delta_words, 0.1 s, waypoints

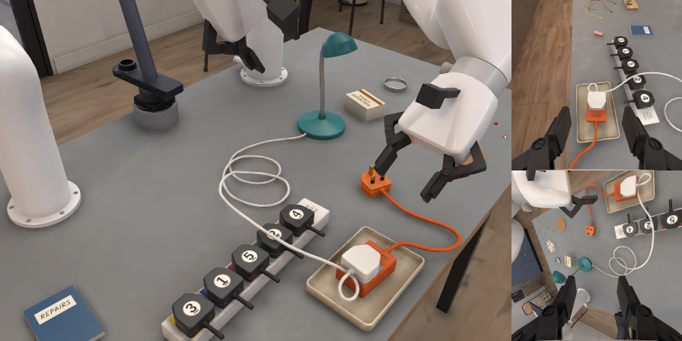R 19 249 593, 46 85 25, -71 52 -47, 56. L 217 415 523, -59 63 -51, -66 -1 75, 69. Camera 593, 1 62 79, 100 -1 0

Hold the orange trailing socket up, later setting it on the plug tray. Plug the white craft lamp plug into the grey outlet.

R away 1 tipaway 0 L right 1 up 17 away 2 cw 1
